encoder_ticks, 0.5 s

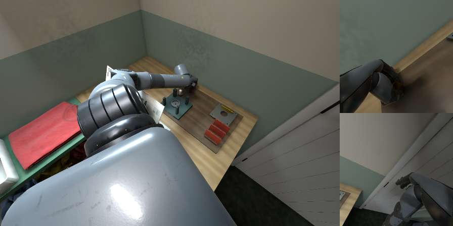R joints 105 45 -60 74 -105 93 -130, 601 2 561, 0 0 -100, 100 0 0, 96, tips 17 -13 122, 29 106 123, 6 107 125, -18 107 121. L joints 10 63 -30 75 47 -32 33, 559 560 36, 0 0 -100, -96 -28 0, 19, tips 17 -28 123, 25 -64 124, 6 -64 124, -13 -40 63. Torso joints 752. Base. Head 59 55. Camera 87 62 696, 30 49 -82, 86 -51 0
3239,2557,1370,2886,854,3101,567,96,17,-13,122,29,106,123,6,107,125,-18,107,121,2161,2766,1706,2899,2581,1680,2420,19,17,-28,123,25,-64,124,6,-64,124,-13,-40,63,752,0,0,2048,2720,2673

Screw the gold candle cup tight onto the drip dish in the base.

3239,2558,1370,2888,854,3101,567,96,17,-13,122,29,106,124,6,107,125,-18,107,121,2040,2907,1731,3065,2719,1748,2303,5,18,-39,120,25,-57,123,6,-58,122,-13,-41,58,752,0,0,2048,2719,2672
